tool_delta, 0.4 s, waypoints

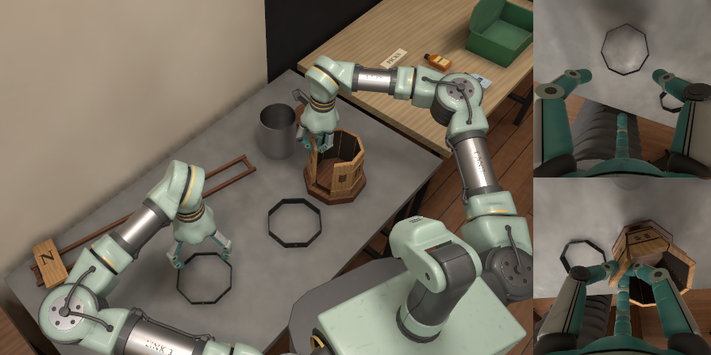R 98 966 831, -5 100 -1, 99 5 15, 4, tips 0 -14 146, 6 6 145, -5 5 146. L -176 941 521, 0 100 0, -20 0 98, 95, tips 0 55 146, 48 -28 147, -48 -27 147. Base. Camera 1131, -3 80 60, 100 3 0

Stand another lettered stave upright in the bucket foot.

R500503502500500500501t500518490i483489488m518487486 L500500500500500500499t500500500i500500500m500500500 B500500500
